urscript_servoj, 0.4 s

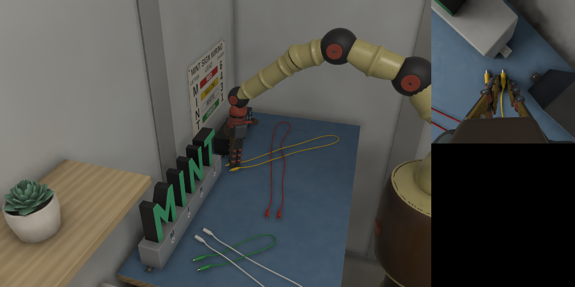R joints 21 44 19 67 7 47 -59, 732 -241 22, 9 6 -99, 54 -84 0, 20. Torso joints 259. Base. Camera 571 1056 909, 15 -84 -52, -99 -15 -4
servoj([0.3655, 0.7698, 0.3324, 1.1615, 0.1232, 0.8132, -1.0227])
rq_move(216)
set_torso([0.259])
set_base([0.000, 0.000, 0.0000])

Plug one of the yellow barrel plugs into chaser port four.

servoj([0.3649, 0.7707, 0.3331, 1.1612, 0.1225, 0.8095, -1.0229])
rq_move(255)
set_base([0.000, 0.000, -0.0001])
